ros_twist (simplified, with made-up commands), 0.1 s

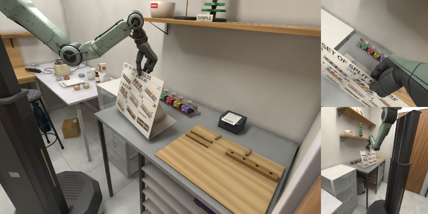R 142 -605 300, -21 27 -94, 58 -74 -34, 0, tips 20 45 148, 31 62 149, 8 61 149, -14 52 67. Base. Camera -761 -718 594, 88 1 -48, 2 -100 3

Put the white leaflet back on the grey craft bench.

twist: {linear: {x: 0.006, y: 0.007, z: -0.071}, angular: {x: 0.00, y: 0.00, z: 0.00}}
gripper: {position: 0.000}
thumb: {thumb_x: 0.000, thumb_y: 0.000, thumb_z: 0.000}
index: {index_x: 0.000, index_y: 0.000, index_z: 0.000}
middle: {middle_x: 0.000, middle_y: 0.000, middle_z: 0.000}
ring: {ring_x: 0.000, ring_y: 0.000, ring_z: 0.000}
cmd_vel: {linear: {x: 0.000, y: 0.000}, angular: {z: 0.00}}
